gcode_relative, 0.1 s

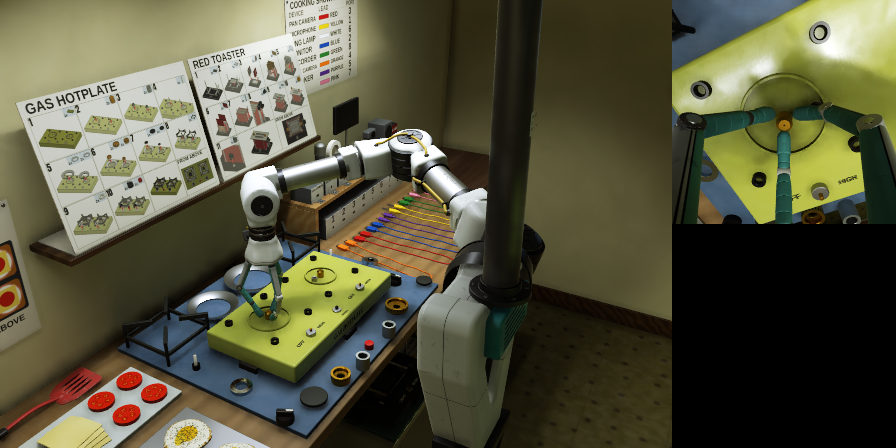R 563 -165 88, 0 0 -100, -81 -59 0, 23, tips 0 -18 199, 16 9 200, -16 9 200. Base. Camera -216 776 914, 48 -76 -44, -85 -53 -1

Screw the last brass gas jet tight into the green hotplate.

G91 G1 X0.0 Y0.0 Z0.0 A0.1 B-0.1 C12.0 S23.0
